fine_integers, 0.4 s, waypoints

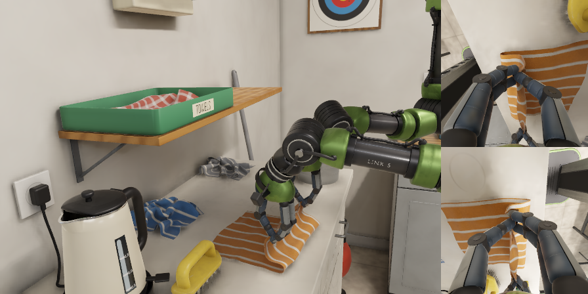R 380 10 78, 0 0 -100, -100 1 0, 0, tips 0 -7 144, 12 3 146, -12 3 146. L 393 217 79, 0 0 -100, 96 -27 0, 0, tips 0 8 144, 12 -2 145, -12 -1 146. Base. Camera 164 905 482, 44 -86 -26, -89 -44 -5
37957,1010,7803,22052,-22308,-28,0,0,-720,14430,1151,328,14611,-1152,322,14584,39300,21732,7853,24986,19022,-71,0,0,768,14420,1151,-167,14549,-1152,-147,14633,0,0,0

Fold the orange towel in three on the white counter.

40573,668,4851,22000,-22320,43,0,0,2033,12720,1152,-1883,13374,-1152,-1787,13370,41825,21786,5054,24980,19035,-5,0,0,-1904,12777,1151,1831,13436,-1151,1988,13353,-20,-1,0
